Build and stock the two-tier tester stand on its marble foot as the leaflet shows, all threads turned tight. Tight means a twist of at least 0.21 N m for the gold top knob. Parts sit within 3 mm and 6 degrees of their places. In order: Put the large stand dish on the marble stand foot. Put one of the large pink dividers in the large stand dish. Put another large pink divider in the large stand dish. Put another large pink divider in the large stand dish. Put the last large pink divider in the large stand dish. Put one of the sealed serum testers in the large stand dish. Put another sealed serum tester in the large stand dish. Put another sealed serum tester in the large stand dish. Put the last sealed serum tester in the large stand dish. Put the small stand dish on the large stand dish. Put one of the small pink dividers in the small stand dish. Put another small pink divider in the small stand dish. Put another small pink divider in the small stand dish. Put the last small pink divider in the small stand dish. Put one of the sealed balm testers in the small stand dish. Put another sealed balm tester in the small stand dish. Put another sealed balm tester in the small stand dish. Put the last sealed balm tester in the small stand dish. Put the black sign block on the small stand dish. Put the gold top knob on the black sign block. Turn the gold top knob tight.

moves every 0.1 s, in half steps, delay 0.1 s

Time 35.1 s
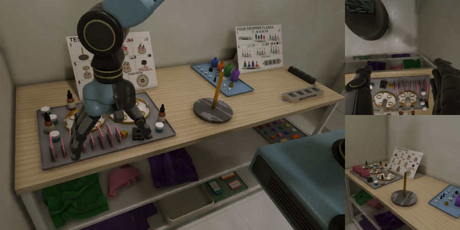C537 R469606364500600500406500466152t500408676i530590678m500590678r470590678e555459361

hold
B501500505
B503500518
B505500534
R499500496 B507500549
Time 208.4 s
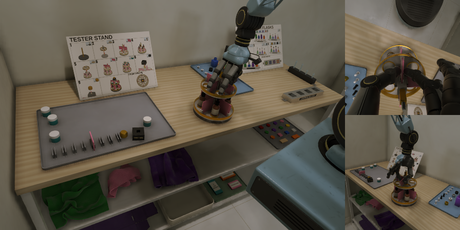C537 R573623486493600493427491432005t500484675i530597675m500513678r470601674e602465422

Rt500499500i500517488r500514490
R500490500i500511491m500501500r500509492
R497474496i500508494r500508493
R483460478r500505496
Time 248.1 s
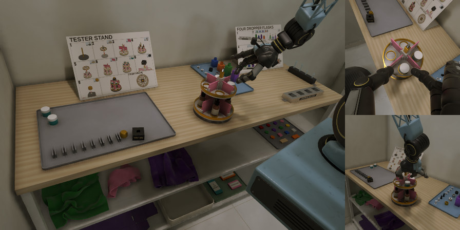C537 R584611488441580512507490599043t500466676i530614666m500532678r470622659e619459415

R421452438500496498500i500505496
R387492455500494498500i500505496
R375520469500494498500i500505496
R372532479500494498500i500505495
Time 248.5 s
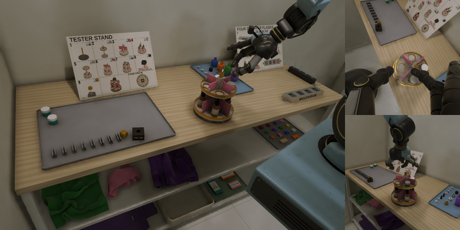C537 R570600476442581512505489599043t500465676i530619662m500532678r470624657e613451400

R372534479500494498500i500504496e449516525
R372532477i500504496r500501500e447518527
R370532478500496500500i500503497
R370532478502496498500
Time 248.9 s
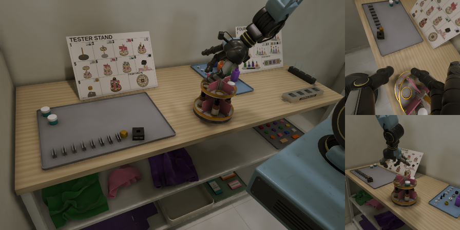C537 R544607472443582509501489599043t500465676i530620661m500532678r470625657e603454405

R370534478502496498500
R370534478502496498500i500503497
R372534479502496500500i500503497r500502498
R372532479502496500500i500506494
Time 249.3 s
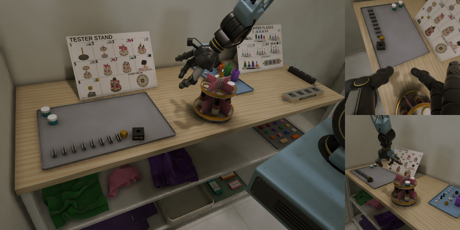C537 R516614467445583507497489599043t500465676i530619662m500532678r470623658e591459412

R372532479502496500500i500507494
R368532480502496500500
R370532482502496498500i500504497
R370532482502496498500i500503497
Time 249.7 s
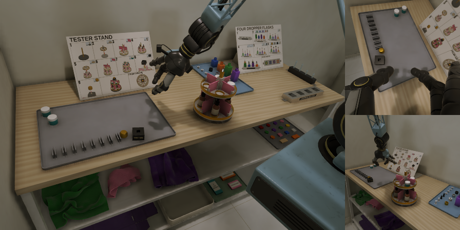C537 R489621463445583506494489599043t500465676i530622660m500532678r470623659e576468417

R370532480502496500500e402546493
R370532480502496500500e399548486
R370532480502496500500e398552476
R370532480504496499500e397556468
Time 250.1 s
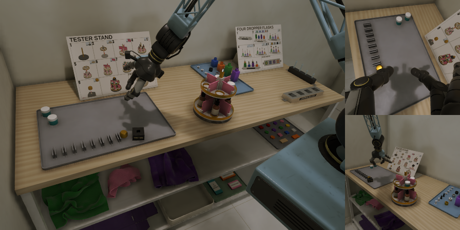C537 R462628459446584504490489599043t500465676i530624657m500532678r470623659e555477416

R370534480504496499500e398560462
R368532482e399564457
R370534482502498498500e401570453
R370534482502496498500e404578451
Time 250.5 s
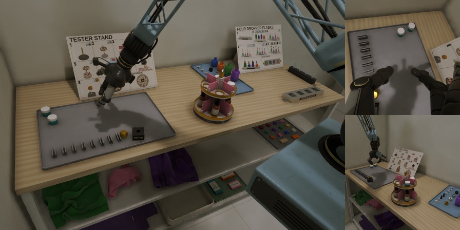C537 R435635455447585503487488598043t500465676i530625657m500532678r470623659e533490407

R370534480504496499500e410584450
R370532482504496499500e416592451
R374532481e423598454
R391534485502498502500
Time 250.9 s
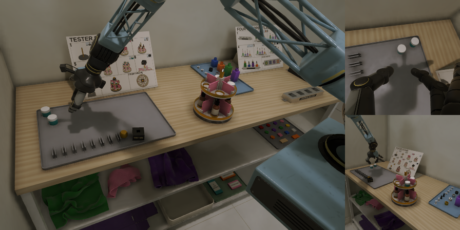C537 R408642450449586502483488598043t500465676i530625657m500532678r470623659e513507396

R414536488502498502500
R449532495502498502500
R478528499
R494516503
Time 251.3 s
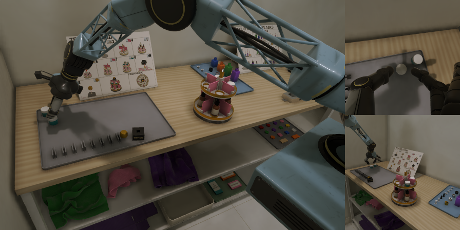C537 R390650447450587501481488597043t500465676i530625657m500532678r470623659e503525391

R501506504
hold
hold
hold
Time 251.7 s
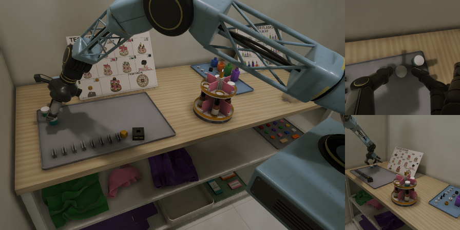C537 R389652448449586502481487597043t500465676i530625657m500532678r470623659e502527391

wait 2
R502516502
R503534504498500502500
R502540502
R500528502
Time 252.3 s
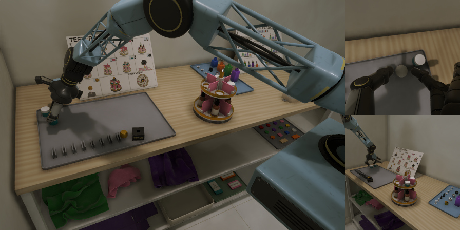C537 R389655448449586501481487597043t500465676i530625657m500532678r470623659e502529393

R500514498
hold
hold
hold
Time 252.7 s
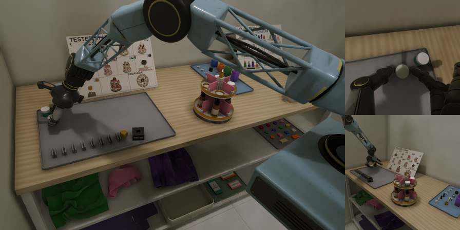C537 R389659448448586501481488597043t500465676i530625657m500532678r470623659e502532394

hold
hold
Rt500503500m500496500r500502498
Rt500507500m500495500
Rt500505500m500495500
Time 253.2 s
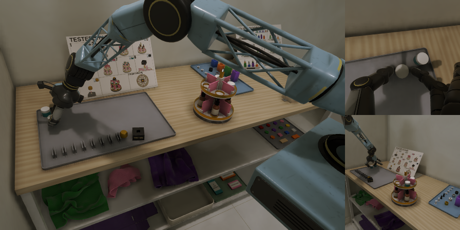C537 R389659448448586501481487597043t500466676i530625657m500531678r470623659e502532395

Rt500505500m500495500
Rt500505500m500495500
Rt500501500m500498500
Rt500505498i500497503m500491497r500501499
Rt500510496i500493506m500482493r500497502
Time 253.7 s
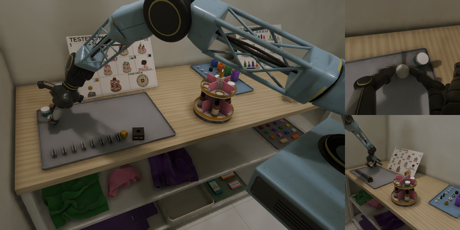C537 R389659448448586501481487597032t500471676i530625657m500527679r470622659e502532395

Rt500514495i500493506m500477491r500493506
Ri500492506m500479492r500492506
Rt500514496i500492506m500479493r500494504
Ri500492506r500495503
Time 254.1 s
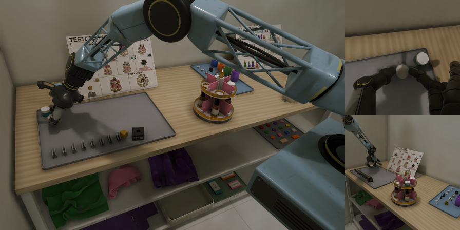C537 R389659448448586501481487597029t500472675i530618663m500525677r470614666e502532395

Ri500492505r500493504
Ri500492505r500492505
Ri500492505r500492505
R500490500i500492505r500493504
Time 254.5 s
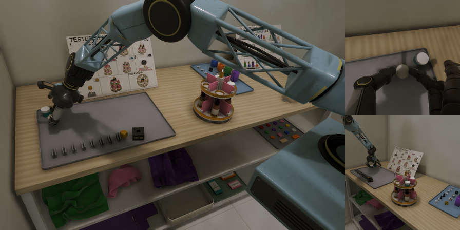C537 R389659448448586501481487597029t500473675i530607670m500525678r470606671e502532395

R500474500
R510450501500504500500
R531430502500508500500
R559430506500518500500e527406474
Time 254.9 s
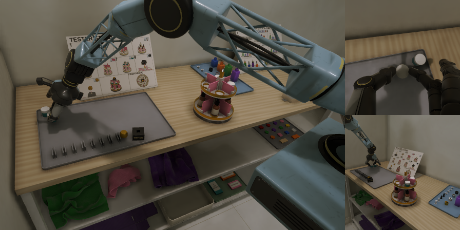C537 R390654448448586502482487598029t500473675i530600674m500525678r470599675e503527394

R592450511500528500500i500499500r500498500
R615470512500536498500
R627476517500540498500i500499500r500498501
R631474516500542498500i500497501r500497501
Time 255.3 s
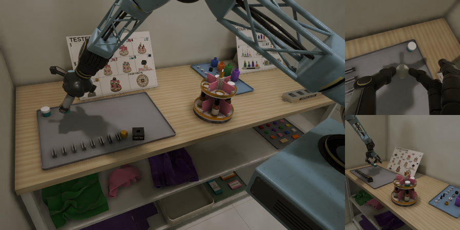C537 R407643450449585511500487599029t500473675i530599675m500525678r470597675e511507390

R633474516498542498500
R634476518498542498500
R636476520500544498500
R634476518500544498500
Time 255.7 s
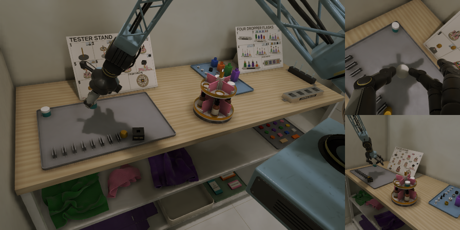C537 R434637453454585526530488595029t500473675i530596676m500525678r470594676e525489394

R633476516498542498500
R636480518498542498500
R636480518498542498500
R633478516500542498500
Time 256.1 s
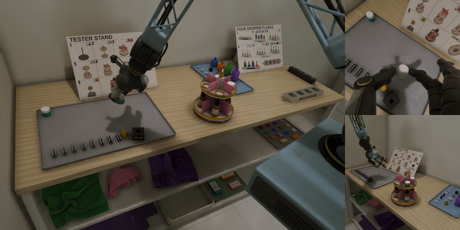C537 R461632457464585538558488581029t500473675i530596676m500525678r470594676e541476399

R631476516500542498500
R631476516500544498500
R632476518500544498500
R632476520500544498500
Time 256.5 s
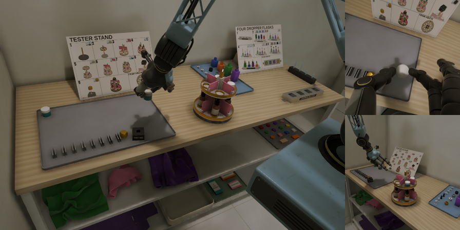C537 R489626460476585547579489560029t500473675i530596676m500525678r470594676e552467396

R632476520498544498500
R632476520500544498500
R632476518500542498500
R630476518500542498500
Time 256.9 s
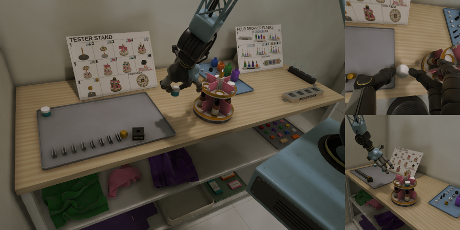C537 R517621464492586551594489533029t500473675i530596676m500525678r470594676e562459392

R630476522500544498500
R625482525500540498500
R614490533500532498500
R596500539500522498500
